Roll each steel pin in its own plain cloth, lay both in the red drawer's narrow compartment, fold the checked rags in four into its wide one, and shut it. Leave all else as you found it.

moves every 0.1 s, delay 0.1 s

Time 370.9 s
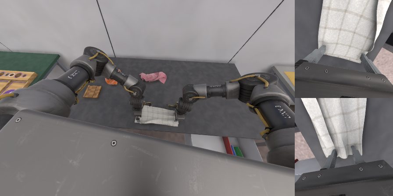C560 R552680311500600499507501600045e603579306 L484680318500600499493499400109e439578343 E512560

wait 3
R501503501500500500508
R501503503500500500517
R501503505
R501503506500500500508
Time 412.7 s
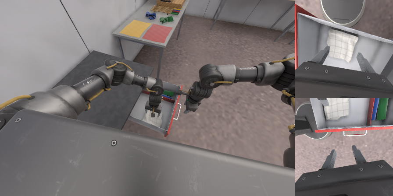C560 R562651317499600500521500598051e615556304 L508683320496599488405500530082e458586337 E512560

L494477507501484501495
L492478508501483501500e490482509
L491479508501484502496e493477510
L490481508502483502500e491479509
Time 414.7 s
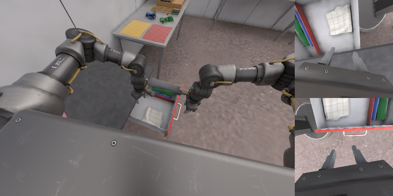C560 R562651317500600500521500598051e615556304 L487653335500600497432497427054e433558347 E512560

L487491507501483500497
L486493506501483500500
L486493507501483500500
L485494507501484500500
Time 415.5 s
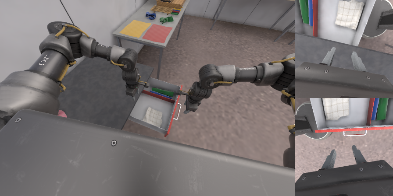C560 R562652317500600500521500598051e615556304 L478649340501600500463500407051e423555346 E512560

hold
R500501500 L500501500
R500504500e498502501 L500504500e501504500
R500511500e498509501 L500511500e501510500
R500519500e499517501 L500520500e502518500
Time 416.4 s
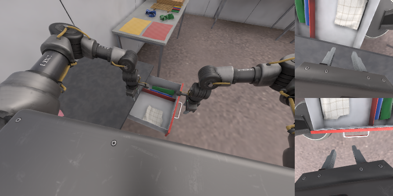C560 R562653317500600500521500598051e615557304 L478651340501600500463500407051e423556346 E512560

R500519499e500520500 L500519500e500520500
R500520499e500521500 L500519500e500520500
R500521500e500522500 L500521500e500522500
R500523500e499523500 L500522500e500523500
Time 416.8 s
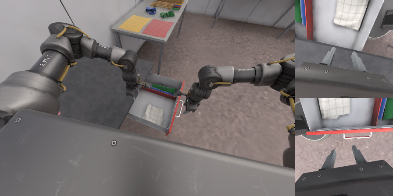C560 R562653317500600500521500598051e615557304 L478651340501600500463500407051e423556346 E512560

R500519500e499520501 L500520500e500520500
R500512500e500514501 L500513499e500514500
Le499508500
R500500500 L500499500
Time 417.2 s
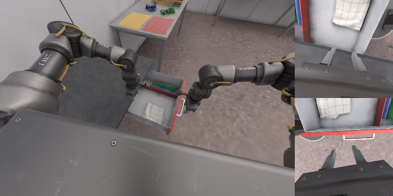C560 R562651317500600500521500598051e615555304 L478649340501600500463500407051e423554346 E512560

hold
hold
hold
L509501499500507500500
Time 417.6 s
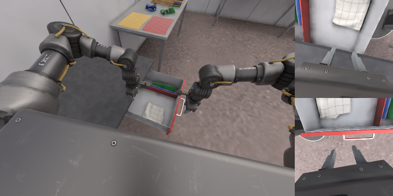C560 R562652317500600500521500598051e615555304 L478649340501600500463500407051e423555346 E512560

L518500498500514500500
L523500497500519500500
L523500497500520500500
L522500498500520500500
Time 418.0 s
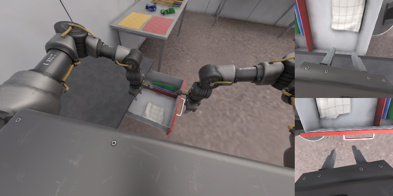C560 R562652317500600500521500598051e615555305 L485649339501600499443500418051e430555347 E512560

L521500499501519500500
L521500499501519500500
L520500499500519500500
L520500499500519500500e522496500
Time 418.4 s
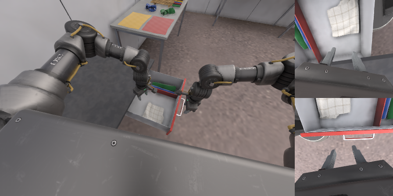C560 R562652317500600500521500598051e615555305 L493649338500600500424500435051e439555347 E512560

L519500500500519500500e520493499
L518500500500519500500
L517499501500519500500
L516503500500520500500
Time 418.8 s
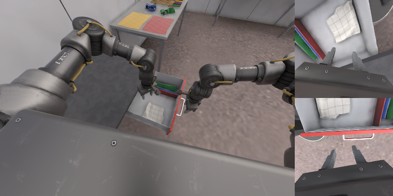C560 R562652317500600500521500598051e615555305 L500649339500600500410500456051e447553347 E512560

L516503502501519499500
L517506503500519499500
L516510503500519500500
L517514503500519500500
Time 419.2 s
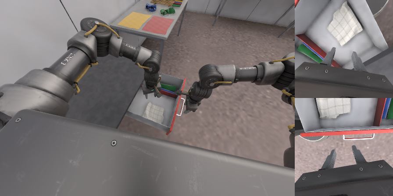C560 R562652317500600500521500598051e615555305 L507652339500600499402500481051e453554346 E512560

L516517503501519500500
L515519503501519500500
L514520503500519500500
L513521504500519499500
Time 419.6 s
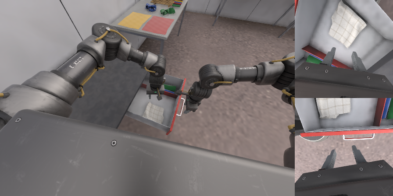C560 R562652317500600500521500598051e615555305 L513659341500600500400500507051e461557344 E512560

L511523503500520499500
L507523502501520500500
L505523502501518500500
L503524502500512500500
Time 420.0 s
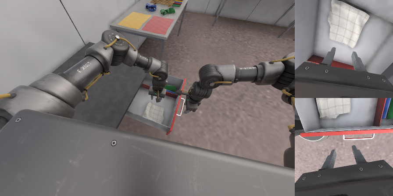C560 R562652317500600500521500598051e615555304 L516668342500600500406500533051e466562341 E512560

L501526502
L500529501
L501531501
L501534501e503530490
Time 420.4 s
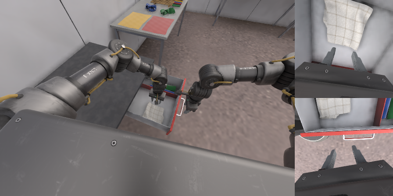C560 R562652317500600500521500598051e615555304 L517679342500600499407500537051e469571339 E512560

L500535501e502533489
L500537500e501535487
L500536500e503534485
L500524500e502522489
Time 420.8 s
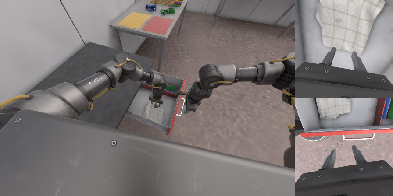C560 R562651317500600500521500598051e615555304 L517692343500600499407500537051e471584334 E512560

L500510500e501509495
Le499500500
hold
hold
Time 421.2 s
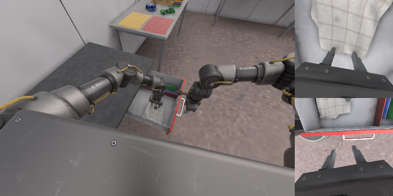C560 R562651317500600500521500598051e615555305 L517695343500600500407500537051e471586333 E512560

L500504500
L500509500
L500511499
L500509500
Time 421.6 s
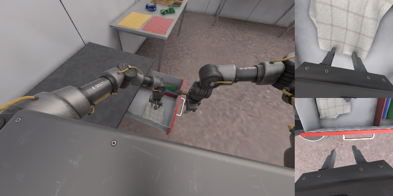C560 R562651317500600500521500598051e615555305 L517698343500600499407500537051e472588331 E512560

L500507500e499509495
L500505500500500500497e498509496
L500504500
hold
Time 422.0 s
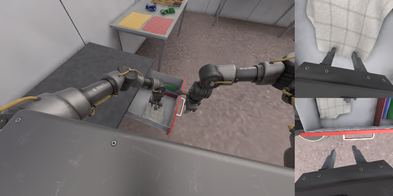C560 R562651317500600500521500598051e615555305 L517699343500600500407500537049e472591330 E512560

hold
hold
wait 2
L501503504
L503503509
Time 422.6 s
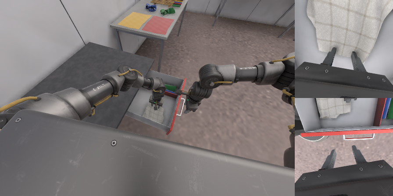C560 R562651317500600500521500598051e615555305 L517699343500600499407500537048e472591330 E512560

L505503513
L505503514
L505503513
L504503512
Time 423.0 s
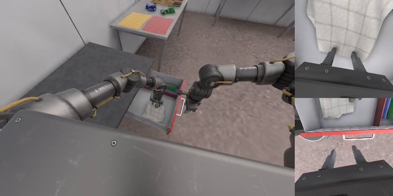C560 R562651317500600500521500598051e615555305 L519699348500600499407500537048e476591328 E512560

L503502509
hold
hold
hold
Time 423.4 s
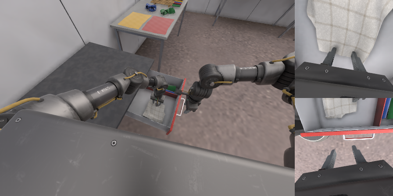C560 R562651317500600500521500598051e615555305 L520699350500600499407500537048e479591326 E512560

L499503500501500499495
hold
hold
hold
L500503500500500500494
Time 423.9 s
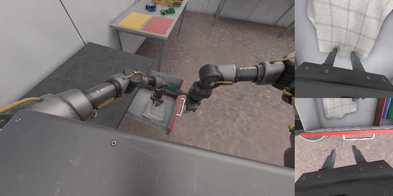C560 R562651317500600500521500598051e615555305 L520699350501600500407501537044e478591327 E512560

hold
L500503500500500500495
hold
L500503500500500500493
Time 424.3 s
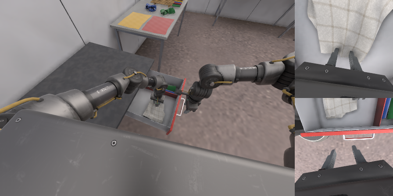C560 R562651317500600500521500598051e615555305 L520699350501600500407501537033e478591327 E512560

hold
L500503499500500500495
hold
hold
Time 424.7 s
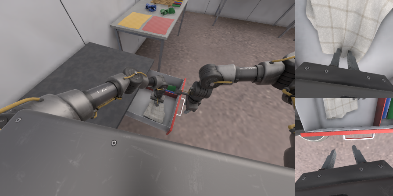C560 R562651317500600500521500598051e615555305 L520699351500600500407500537022e478591326 E512560

L499503499500500500493
hold
L500503499500500500494
hold
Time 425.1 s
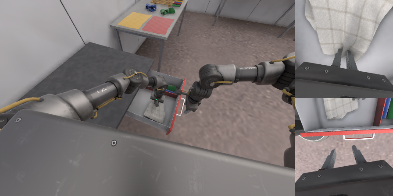C560 R562651317500600500521500598051e615555305 L520699350500600500407500537010e478591326 E512560

hold
L500503499500500499497
hold
L499502500500500500503
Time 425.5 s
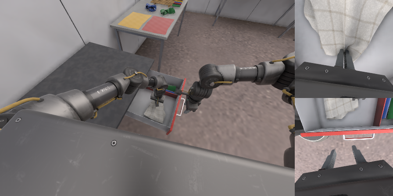C560 R562651317500600500521500598051e615555305 L520699350500600500407500537005e478591327 E512560

hold
hold
hold
L499503499500500500495
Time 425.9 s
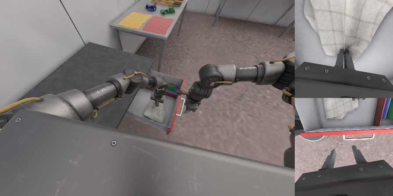C560 R562651317500600500521500598051e615555305 L520699350500600500407500537006e478591326 E512560

hold
hold
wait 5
L499497499
L498490498
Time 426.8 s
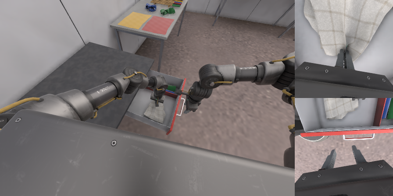C560 R562651317500600500521500598051e615555305 L520699350500600500407500537004e478591327 E512560

L498483497
L498479495499500500500
L497475492497500500500
L496472489496500501500
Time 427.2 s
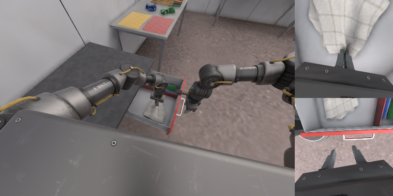C560 R562651317500600500521500598051e615555304 L519693348500600500407500537004e473585332 E512560

L494469486495500502500
L493467482495500502500
L490466478494500503500
L489467473493500503500
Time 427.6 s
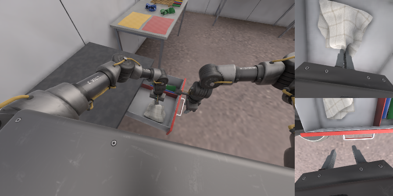C560 R562651317499600500521500598051e615555304 L517681343499600494407501537004e467578337 E512560

L488470469492500503500
L486474466492500503500e489486508
L485478463492500503500e492483507
L484482461492500503500e493485506
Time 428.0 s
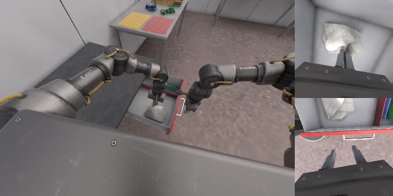C560 R562651317500600500521500598051e615555304 L512670331495599485407501537004e462572341 E512560

L483487458493500503500
L483491459493500503500e493497503
L488495472e498499501
L495498487e501499500
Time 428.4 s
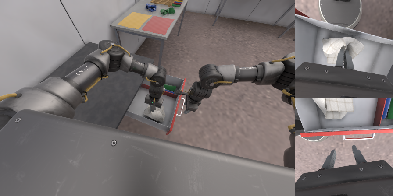C560 R562651317500600500521500598051e615555305 L506665316492597477407501537004e459569342 E512560

hold
hold
hold
hold
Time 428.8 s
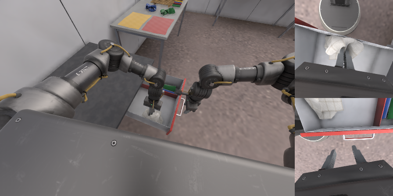C560 R562652317500600500521500598051e615555304 L505665314491597476407501537004e459570342 E512560

hold
hold
hold
hold
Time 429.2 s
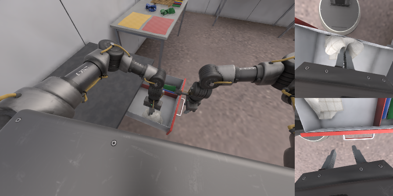C560 R562652317500600500521500598051e615555305 L506665314491597476407501537004e459570342 E512560

hold
hold
hold
hold
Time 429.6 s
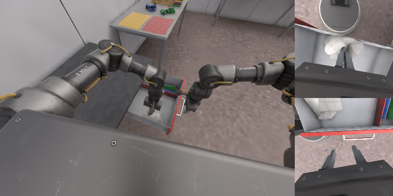C560 R562652317500600500521500598051e615555305 L506665314491597476407501537004e459570342 E512560

hold
L502485505
L504469510e502471505
L505459515e503457506
L506460515e503459504
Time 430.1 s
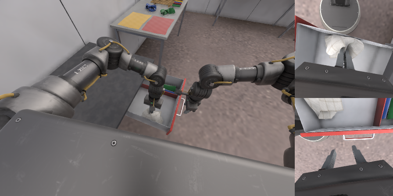C560 R562652317500600500521500598051e615555304 L507658317492597476407501537004e460561343 E512560

L507462518500500500500
L508464519501500500500
L508464522502500500500e502468501
L509465523502500499500e504461498
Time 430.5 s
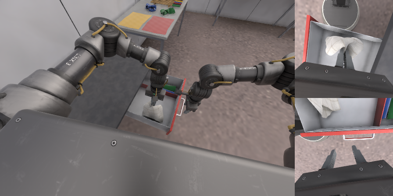C560 R562652317500600500521500598051e615555304 L509643324492597477407501537004e460548344 E512560

L510466525503500499500e506463496
L510467526503500499500e506468495
L511469529
L512469532502500499500
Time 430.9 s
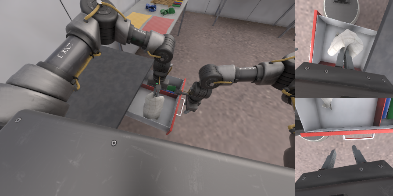C560 R562652317500600500521500598051e615555305 L513630334493598481407500537004e462535343 E512560

L514471535502500499500
L514473535503500499500
L510482524
hold
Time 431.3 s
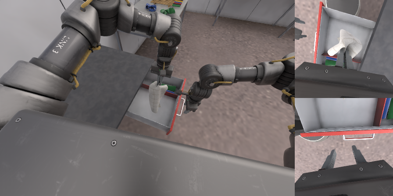C560 R562652317500600500521500598051e615555304 L518619347494598483407501537004e467528339 E512560

L500499502
hold
hold
L500500499
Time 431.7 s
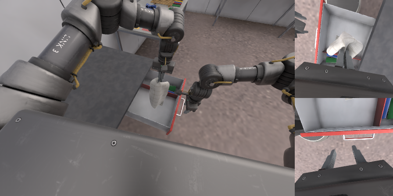C560 R562652317500600500521500598051e615555304 L519618348494598484407501537004e468528339 E512560

hold
hold
hold
hold
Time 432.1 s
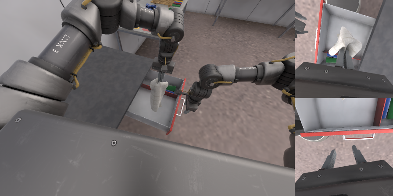C560 R562652317500600500521500598051e615555305 L519618348494598484407500537004e468528339 E512560

hold
hold
hold
hold
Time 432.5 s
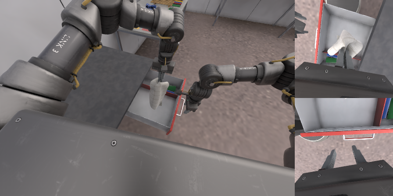C560 R562652317500600500521500598051e615555305 L519618348494598484407500537004e468528339 E512560

hold
hold
hold
hold
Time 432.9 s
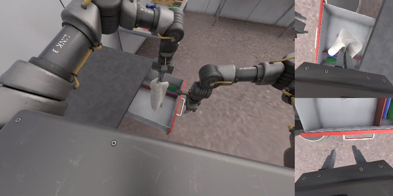C560 R562652317500600500521500598051e615555304 L519618348494598484407500537004e468528339 E512560

hold
hold
hold
hold
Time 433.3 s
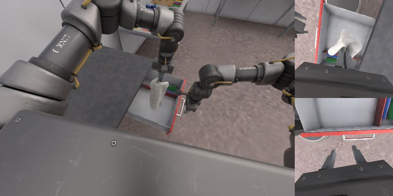C560 R562652317500600500521500598051e615555305 L519618348494598484407500537004e468528339 E512560

hold
hold
hold
hold
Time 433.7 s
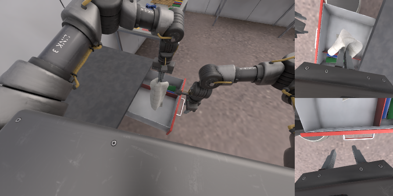C560 R562652317500600500521500598051e615555305 L519618348494598484407500537004e468528339 E512560

hold
hold
hold
hold
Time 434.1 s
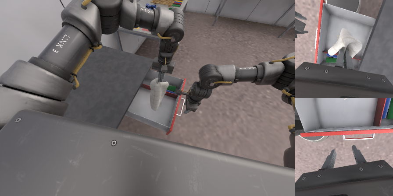C560 R562652317500600500521500598051e615555305 L519618348494598484407500537004e468528339 E512560

hold
hold
hold
hold
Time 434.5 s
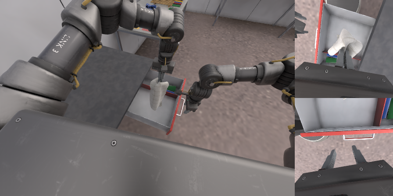C560 R562652317500600500521500598051e615555305 L519618348494598484407500537004e468528339 E512560

hold
hold
hold
hold
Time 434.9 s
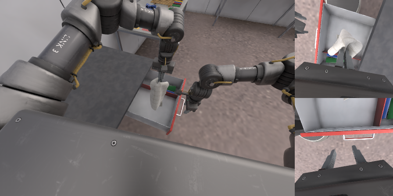C560 R562652317500600500521500598051e615555305 L519618348494598484407500537004e468528339 E512560

hold
hold
hold
hold
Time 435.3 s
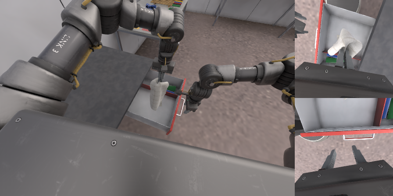C560 R562652317500600500521500598051e615555305 L519618348494598484407500537004e468528339 E512560

hold
hold
hold
hold
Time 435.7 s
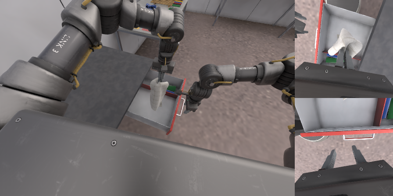C560 R562652317500600500521500598051e615555305 L519618348494598484407500537004e468528339 E512560

hold
hold
hold
hold
hold
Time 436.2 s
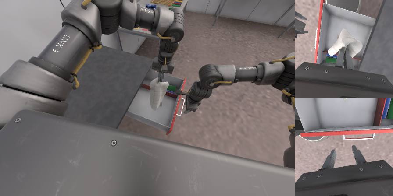C560 R562652317500600500521500598051e615555305 L519618348494598484407500537004e468528339 E512560

hold
hold
L508501520504500498500
L516502538509500496500
L518503542512500495500
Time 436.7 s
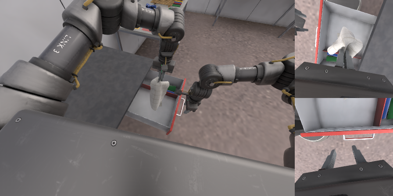C560 R562652317500600500521500598051e615555305 L522618355496599488407501537004e470528339 E512560

L514504531513500496500
L506509515510500497500
L501515502507500497500
L496521493504500498500
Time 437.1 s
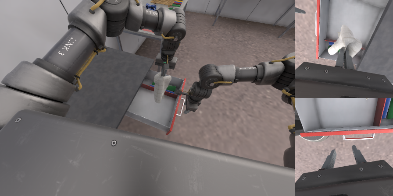C560 R562652317500600500521500598051e615555305 L525622362501600501407500537004e470530339 E512560

L496523489504500498500
L495522486
L494518484502500499500
L493515482
